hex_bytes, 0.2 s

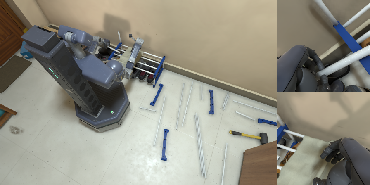R -124 1242 1178, -54 84 -2, 42 29 86, 46, tips 15 17 124, 21 77 125, 4 77 125, -12 78 122, -27 80 109. L -421 1339 1321, -4 100 2, -43 0 -90, 2, tips 17 -35 106, 18 -60 108, 6 -45 63, -10 -43 55, -22 -42 51. Base. Camera 1586, -5 88 48, 100 5 0

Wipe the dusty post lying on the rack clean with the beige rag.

80080080080080080087C80080080080080080080080080080080080080080080083F80A7927F36707B6FF8800800800800800800800800800800800800800800800800800800
